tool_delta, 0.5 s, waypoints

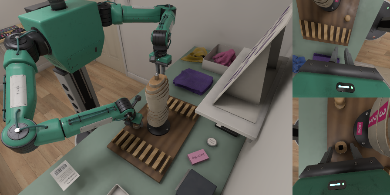R -109 724 566, 13 94 32, 93 0 -38, 59. L 41 556 775, -1 100 -1, -82 0 58, 21. Base. Camera 776, -5 69 73, 100 7 0

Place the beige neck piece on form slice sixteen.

R499500515500500500501 L500500500 B500501500
